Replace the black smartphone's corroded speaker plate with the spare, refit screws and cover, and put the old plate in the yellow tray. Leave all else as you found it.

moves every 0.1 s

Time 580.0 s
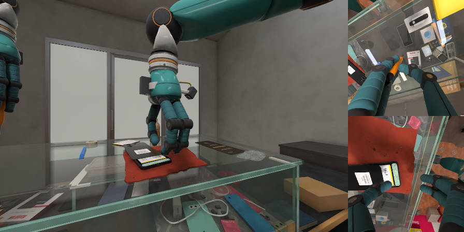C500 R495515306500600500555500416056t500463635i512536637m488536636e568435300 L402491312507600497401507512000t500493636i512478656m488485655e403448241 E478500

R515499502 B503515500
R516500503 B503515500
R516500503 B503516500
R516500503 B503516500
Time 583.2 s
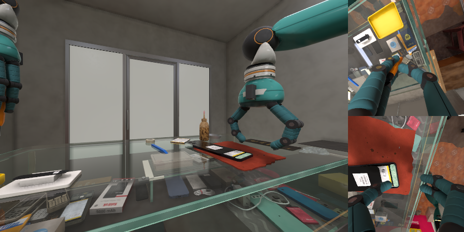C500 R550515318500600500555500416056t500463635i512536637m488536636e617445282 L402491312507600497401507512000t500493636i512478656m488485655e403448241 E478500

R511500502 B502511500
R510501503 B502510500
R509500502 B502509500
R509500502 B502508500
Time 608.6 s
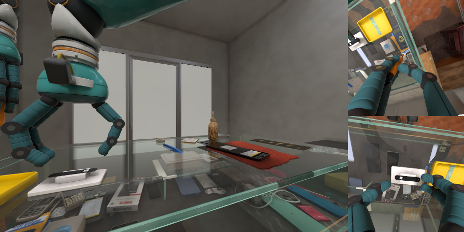C500 R459516296500600500414500449060t500461637i512538639m488538639e531433291 L402491312507600497401507512000t500493637i512478656m488485655e403448241 E478500

hold
hold
R498509499
R497517498e494506501
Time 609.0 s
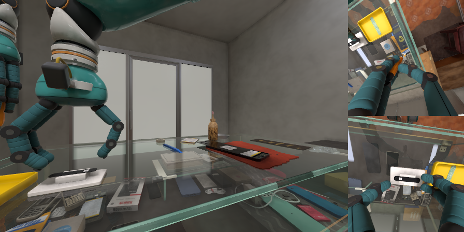C500 R459518295500600500414500450060t500461637i512538639m488538639e530434291 L402491312507600497401507512000t500493636i512478656m488485655e403448241 E478500

R498517498e494505501
R499510499e497503501
R499507500e499503501
R500506500e499502500
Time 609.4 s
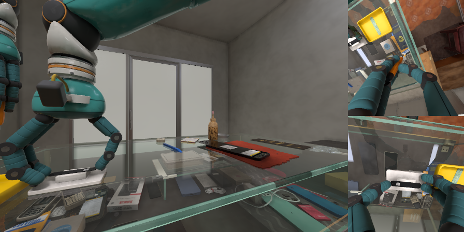C500 R458523295500600500414500450060t500461637i512538639m488538639e529435292 L402491312507600497401507512000t500493636i512478656m488485655e403448241 E478500

hold
R500502500
hold
hold
Rt500501501
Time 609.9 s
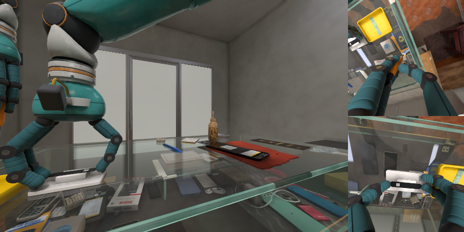C500 R458523295500600500414500450061t500460637i512538639m488539639e528436292 L402491312507600497401507512000t500493637i512478656m488485655e403448241 E478500

Rt500501500i500496494
Ri500495493
Ri500496493
Ri500496497
Rt500503500i500500501m500498500
Rt500506499i500499501m500495499
hold
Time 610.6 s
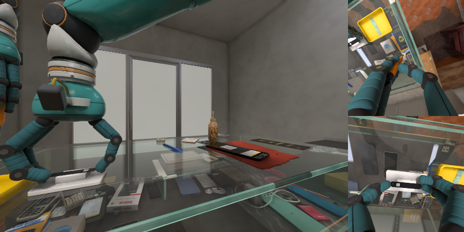C500 R458523295500600500414500450056t500462637i512532632m488538638e528436292 L402491312507600497401507512000t500492636i512478656m488485655e403448241 E478500

Ri500498499m500494498
Rt500505499
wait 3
R500501500
R500500500
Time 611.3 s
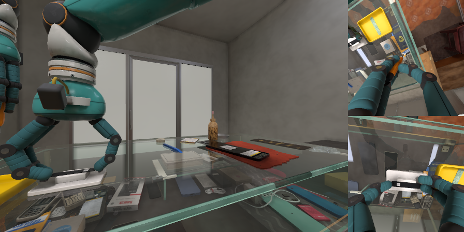C500 R458523295500600500414500450053t500463636i512530631m488537637e529436292 L402491312507600497401507512000t500493637i512478656m488485655e403448241 E478500

Rt500504499i500498499m500495498
R500500500t500505496m500495497
R500499500i500498499
R500498500
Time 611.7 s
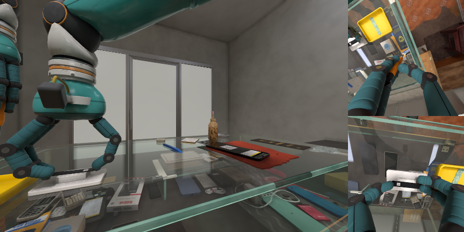C500 R458523295500600500414500449048t500466634i512529630m488534635e529435292 L402491312507600497401507512000t500493636i512478656m488485655e403448241 E478500

R500495500i500499499m500496498
R500493500
R500494500t500503498i500499500m500496498
Ri500499500m500496498
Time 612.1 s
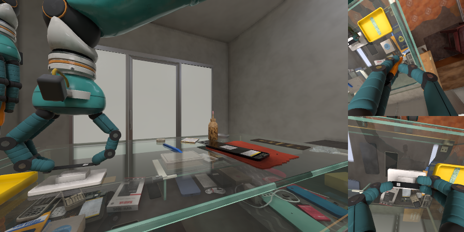C500 R458520295500600500414500449048t500466633i512528630m488535634e529435291 L402491312507600497401507512000t500493636i512478656m488485655e403448241 E478500

hold
hold
R514500504
R530499508e527491507
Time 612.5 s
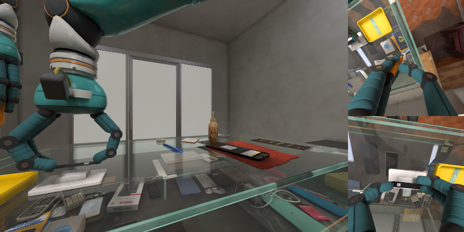C500 R461520296500600500414500449047t500466632i512527630m488535634e532434292 L402491312507600497401507512000t500493636i512478656m488485655e403448241 E478500

R541498511500498500500e537489508
R546499512499497500500e541491508
R549500514499496500500e546494508
R552501514500495500500e548496506
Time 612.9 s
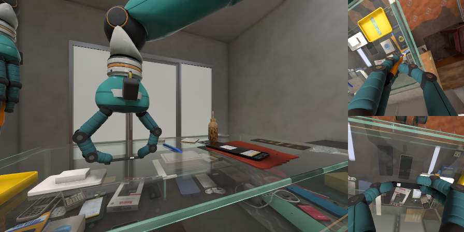C500 R480519301499600500416499446047t500466632i512527630m488535634e549430296 L402491312507600497401507512000t500493637i512478656m488485655e403448241 E478500

R552501514500495499500e548497503
R553500514500496499500e549500501
R552500514500496499500e550503499
R554500515500495500500e551504495
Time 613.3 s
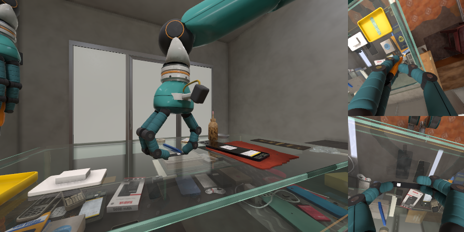C500 R503519308500600500420500440047t500466632i512527630m488535634e572430296 L402491312507600497401507512000t500493636i512478656m488485655e403448241 E478500

R553501514500495499500e549506493
R553500514500495499500e548508490
R553500514500495499500e548510487
R553499515500495500500e546511484
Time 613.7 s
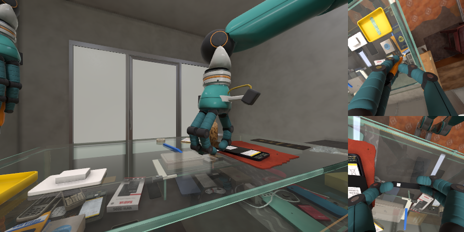C500 R526519315500600500425500434047t500466632i512527630m488535633e594434292 L402491312507600497401507512000t500492636i512478656m488485655e403448241 E478500

R553501514500496500500e542513483
R551501514500496499500e539514482
R543500512500497499500t500503498i500499500m500495498e532514484
R535502509500498499500e525515489
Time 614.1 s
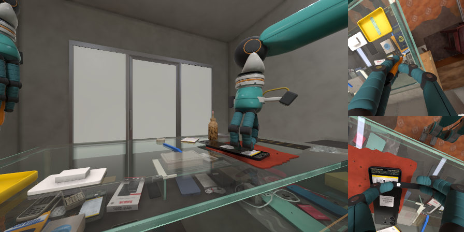C500 R547519321499600500429499430047t500466632i512527630m488535633e611439284 L402490312507600497401507512000t500493637i512478656m488485655e403448241 E478500

R530503508
R525502508
R514502504
R504501501
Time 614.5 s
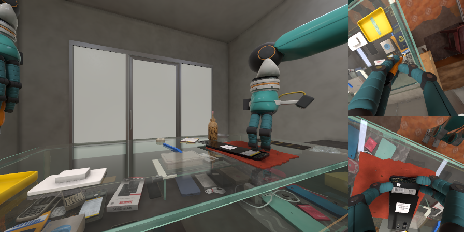C500 R558520324500600500429500429047t500466631i512526630m488535633e617444281 L402491312507600497401507512000t500493637i512478656m488485655e403448241 E478500

R500500500
hold
hold
R501504500
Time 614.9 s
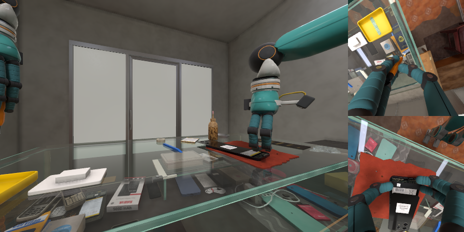C500 R558520324500600500429500429047t500466631i512526630m488535633e617444281 L402491312507600497401507512000t500493636i512478656m488485655e403448241 E478500

R502508500
R502509501
R501506501
R501503500
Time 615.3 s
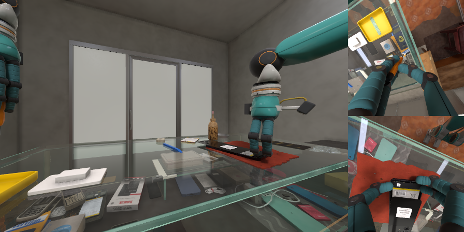C500 R558523324500600500429500429047t500466631i512526630m488535633e617445281 L402491312507600497401507512000t500493636i512478656m488485655e403448241 E478500

hold
hold
hold
R500501500
R499502500
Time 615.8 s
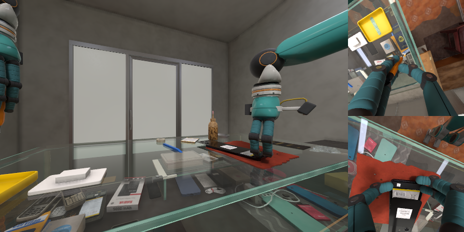C500 R559523324500600500429500429047t500466631i512526630m488535633e618445281 L402491312507600497401507512000t500493637i512478656m488485655e403448241 E478500

R499503500
R500502500
hold
hold
R500501500
R500502500
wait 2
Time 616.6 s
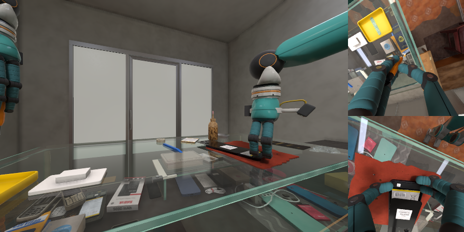C500 R558524324500600500429500429047t500466630i512526630m488535633e617445281 L402491312507600497401507512000t500492636i512478656m488485655e403448241 E478500

R501501500i500501500m500495498
R501500500t500501500i500503502m500496499
R500500500t500499501i500507503m500498500
Rt500498502i500507503m500499501
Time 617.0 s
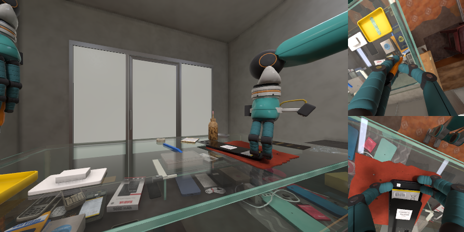C500 R558524324500600500429500429049t500466631i512531632m488535633e617445281 L402491312507600497401507512000t500493637i512478656m488485655e403448241 E478500

Rm500499501
Rm500499501
hold
Rt500498501m500499500
hold
Rm500499500
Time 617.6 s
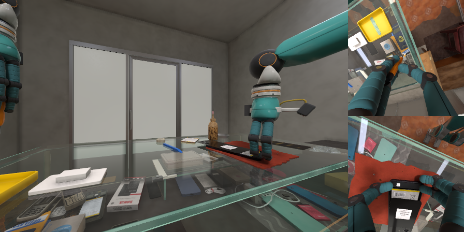C500 R558524324500600500429500429051t500466632i512534633m488534634e617445281 L402491312507600497401507512000t500493637i512478656m488485655e403448241 E478500

Rt500495504i500502503m500501503
R501499500t500494504
R501498500t500495503m500502503
Rt500496501m500502502
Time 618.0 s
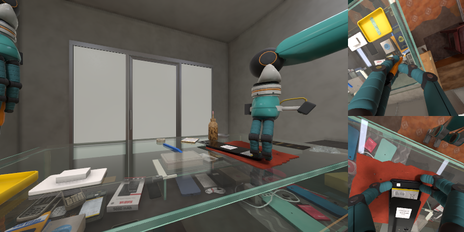C500 R558523324500600500429500429054t500464634i512536636m488535636e618445281 L402491312507600497401507512000t500493636i512478656m488485655e403448241 E478500

Rt500497499m500502501
Rt500498499
Rt500498499
Rt500500499
Rt500501500
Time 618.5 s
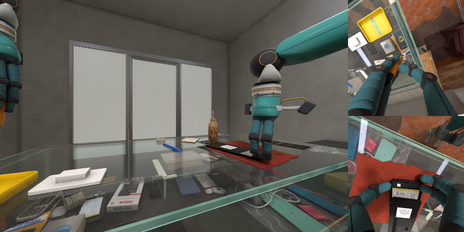C500 R558523324500600500429500429056t500462633i512536636m488536637e618445281 L402491312507600497401507512000t500493637i512478656m488485655e403448241 E478500

Rt500499504i500502503m500504503
R500499500
R500498500t500498504m500505503
R500499500t500498503
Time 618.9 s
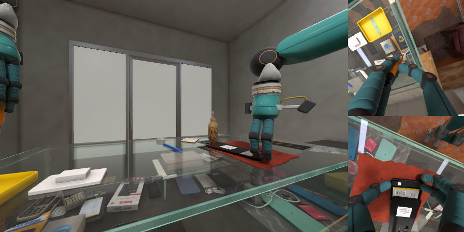C500 R559522324500600500429500429059t500461637i512538639m488537639e618445281 L402491312507600497401507512000t500493637i512478656m488485655e403448241 E478500

R500499500
R499497500m500504501
R499495500
R500496500m500501500
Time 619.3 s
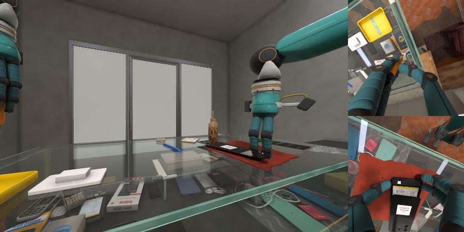C500 R558521324500600500429500429061t500461638i512538639m488541640e618445281 L402491312507600497401507512000t500493636i512478656m488485655e403448241 E478500

Rm500498499
hold
Rm500498499
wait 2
R500500500500496500500t500505495i500492492m500491492
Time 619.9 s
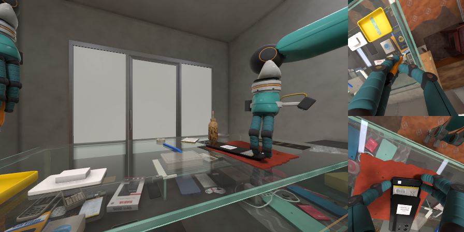C500 R558521324500600500429500429060t500461638i512538639m488538639e618445281 L402491312507600497401507512000t500493636i512478656m488485655e403448241 E478500

R500501500500492500500t500512492i500488492m500488492
R500501500500491500500i500489494m500489494
R500501500500492500500i500491498m500491498
R500500500500494500500t500503498
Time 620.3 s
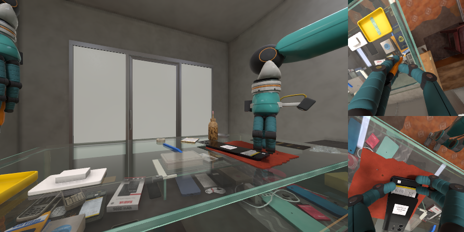C500 R558521324500600500438500421036t500472630i512525631m488525631e618445281 L402491312507600497401507512000t500493637i512478656m488485655e403448241 E478500

Rt500502499
Rt500503500
Rt500504501
R500502500
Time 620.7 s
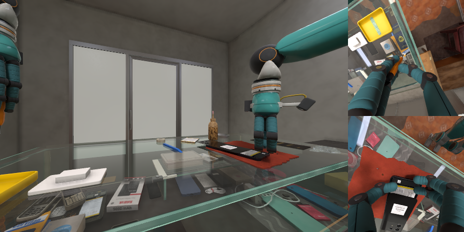C500 R558521324500600500440500420029t500476630i512522631m488522631e618445281 L402491312507600497401507512000t500493636i512478656m488485655e403448241 E478500

R500503500t500502500
R500504500
R500503500
R500502500
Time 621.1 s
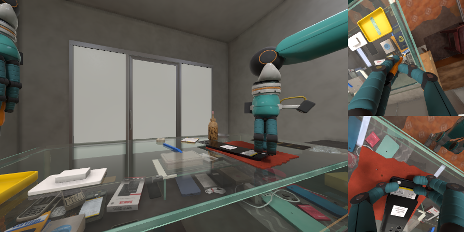C500 R558522324500600500440500420027t500478630i512522631m488522631e618445281 L402491312507600497401507512000t500493636i512478656m488485655e403448241 E478500

hold
hold
hold
R500502500
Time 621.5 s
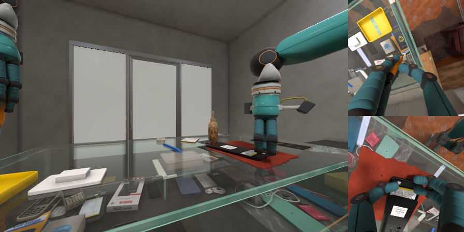C500 R558522324500600500440500420027t500478630i512522631m488522631e618445281 L402491312507600497401507512000t500493637i512478656m488485655e403448241 E478500

R500504500
R500504500
R500504500
hold
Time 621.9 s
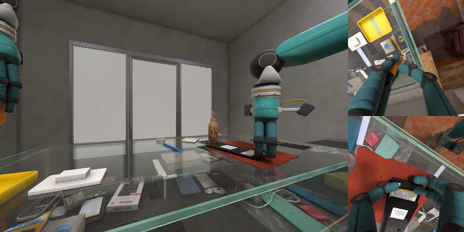C500 R558524324500600500440500420027t500478630i512522631m488522631e618446281 L402491312507600497401507512000t500493637i512478656m488485655e403448241 E478500

hold
hold
R500501500
hold
R500501500
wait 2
R500501500
hold
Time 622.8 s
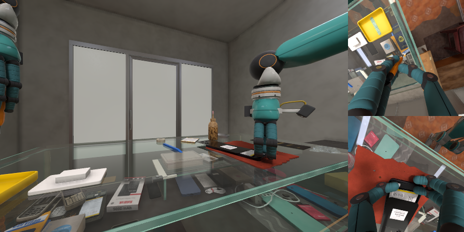C500 R558525324500600500440500420027t500478629i512522631m488522631e618446282 L402491312507600497401507512000t500493636i512478656m488485655e403448241 E478500

hold
Rt500499500
R500501500500501500500
R500501500500502500500
R500501501500502500500
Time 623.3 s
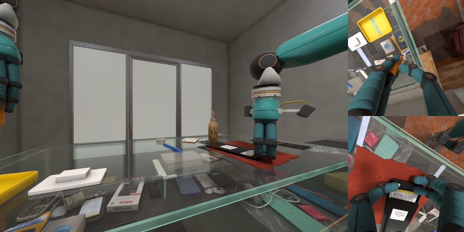C500 R558525324500600500439500421027t500477629i512522631m488521631e618446282 L402491312507600497401507512000t500493637i512478656m488485655e403448241 E478500

R499501501500502500500
R499501501500502500500
Rt500500501
hold
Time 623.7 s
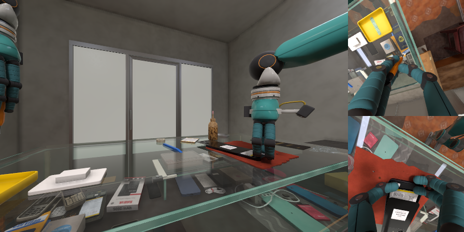C500 R558525324500600500437500422027t500477629i512522631m488521630e617446282 L402491312507600497401507512000t500493636i512478656m488485655e403448241 E478500

hold
R500502500
R500504500m500501500
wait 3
Rt500499502
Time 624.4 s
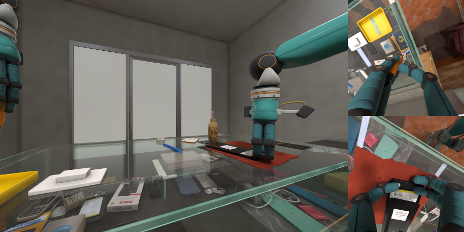C500 R558525325500600500437500422027t500478629i512522631m488522630e617446282 L402491312507600497401507512000t500493636i512478656m488485655e403448241 E478500

Rm500500502
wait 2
R500501500
R500498500
R500493500m500501501
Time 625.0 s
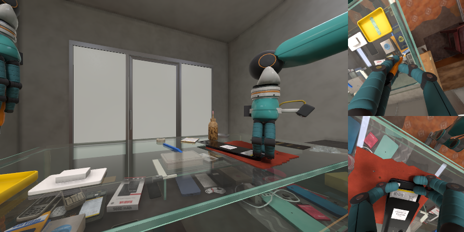C500 R558524324500600500437500422027t500477630i512522631m488521631e617446282 L402491312507600497401507512000t500493637i512478656m488485655e403448241 E478500

R500488500e499496497
R500484500t500500499m500500499e500494496
R500484500
R500491500
